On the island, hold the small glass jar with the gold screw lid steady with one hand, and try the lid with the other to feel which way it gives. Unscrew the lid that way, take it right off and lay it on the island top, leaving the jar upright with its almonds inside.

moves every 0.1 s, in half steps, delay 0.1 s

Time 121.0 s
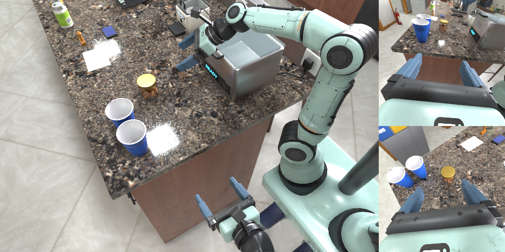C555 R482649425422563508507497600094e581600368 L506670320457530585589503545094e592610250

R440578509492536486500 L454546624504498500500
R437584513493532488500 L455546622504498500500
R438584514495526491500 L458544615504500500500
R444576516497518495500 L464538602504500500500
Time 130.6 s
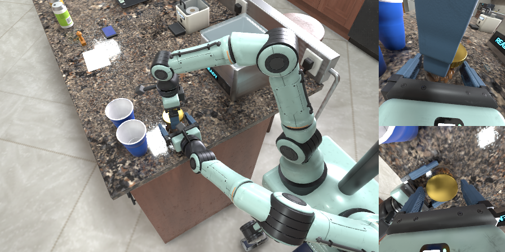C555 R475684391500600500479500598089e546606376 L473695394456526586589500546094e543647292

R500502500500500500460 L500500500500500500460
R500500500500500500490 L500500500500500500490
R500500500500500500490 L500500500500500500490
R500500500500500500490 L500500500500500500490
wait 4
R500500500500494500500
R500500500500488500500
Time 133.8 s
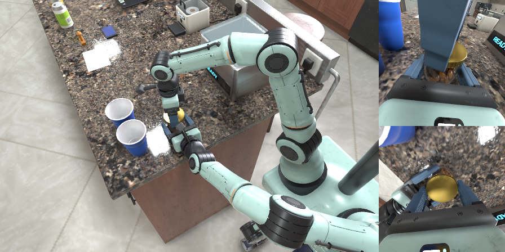C555 R475684391501600500485500599074e545606376 L474695394458526587590500543076e542648291

R497500502499492503500
R497500502501488502500
R498500501500484500500
R500500500500480500500
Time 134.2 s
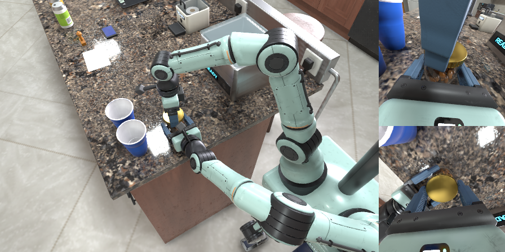C555 R474684391500600500481500598074e545606376 L473695394455526585589500547076e543646292

R503500501500478500500
R503500501500476500500
R503500501502476499500
R500500500502478499500
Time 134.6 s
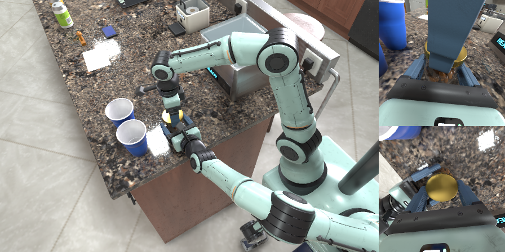C555 R475684391500600500472500596074e546606376 L473695394455526585588500547076e543646292

R500500500500478500500
R500500500500478500500
R500500500500476500500
R502500499502476499500
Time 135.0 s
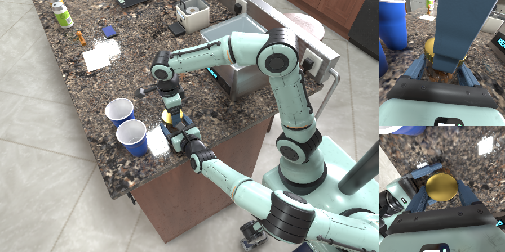C555 R475684391499600500463500593073e546606376 L473695394454526585588500548076e543646293

hold
hold
hold
hold
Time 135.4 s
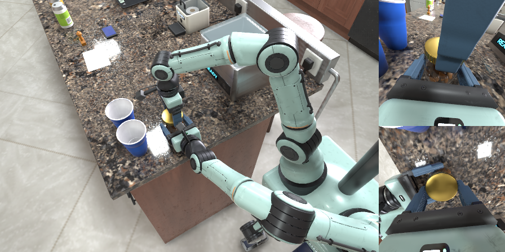C555 R475684391500600500456500590073e546606376 L473695394454526585588500547076e543646292

R500500500500470500500
R500500500500442500500
R500500500500406500500
R500500500500380500500
R500500500500364500500
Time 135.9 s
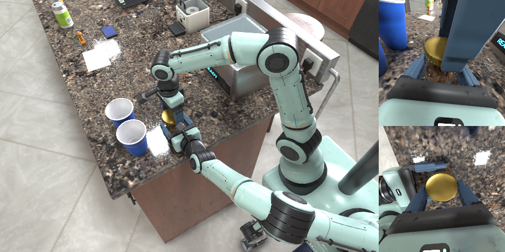C555 R475684391499600500436500577073e546606376 L473695394455526585588500547076e543646292

R500500500500358500500
R499500498500356500500
R501500497500356500500
R501500497500356500500
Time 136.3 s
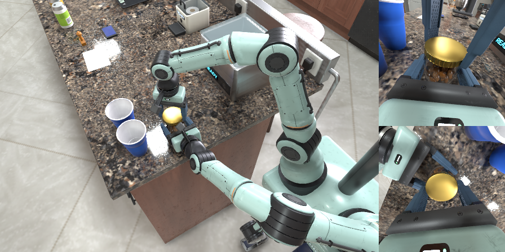C555 R475684391500600500401500511073e546606377 L473695394456526586589500546076e543647292

R502500499500356500500
R502500499500356500500
R502500499500356500500
R502500499500356500500
